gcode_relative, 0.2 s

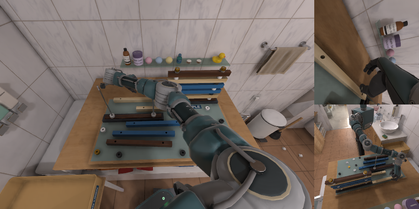R 707 -236 975, -26 -43 -86, 86 -50 0, 37, tips 15 21 124, 24 73 125, 6 73 125, -10 40 66, -22 39 60. Base. Head -32 50. Camera 121 -44 1519, 55 -34 -76, -53 -85 0

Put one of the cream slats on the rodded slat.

G91 G1 X-11.3 Y-3.6 Z-30.3 A0.0 B0.0 C0.0 S36.5
